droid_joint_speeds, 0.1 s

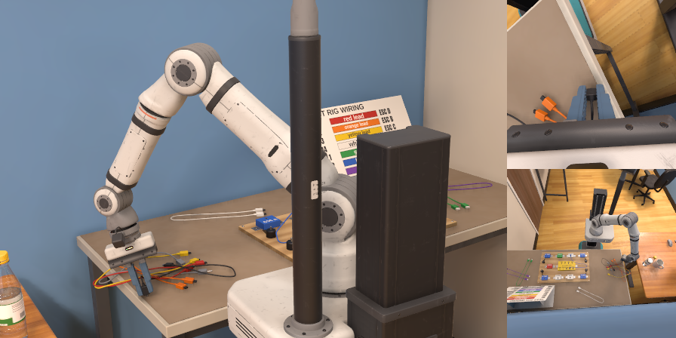R joints -43 42 108 2 47 60, 388 310 843, -24 -17 -96, 30 92 -24, 14. Torso joints 514. Base. Camera -1044 737 1576, 85 -43 -29, -46 -89 -3

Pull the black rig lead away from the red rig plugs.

[0.16, -0.24, 0.49, 0.72, -0.78, -0.90, 1.00, -0.001, 0.000, 0.000, 0.00]
